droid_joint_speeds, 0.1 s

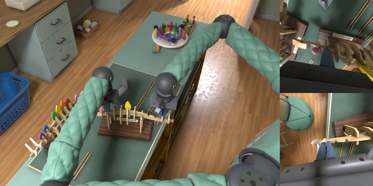R joints 94 20 -91 123 -87 88 -27, 522 107 162, -1 0 -100, 77 63 0, 6. L joints 92 55 -90 112 91 -90 6, 722 270 162, 0 -1 -100, -77 -64 0, 0. Torso joints 563. Camera 77 653 1069, 50 -46 -73, -67 -74 0

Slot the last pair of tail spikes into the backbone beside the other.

[0.00, 0.00, 0.00, 0.00, 0.00, 0.00, 0.00, 1.00, 0.00, 0.00, 0.00, 0.00, 0.00, 0.00, 0.00, 1.00, 0.000]
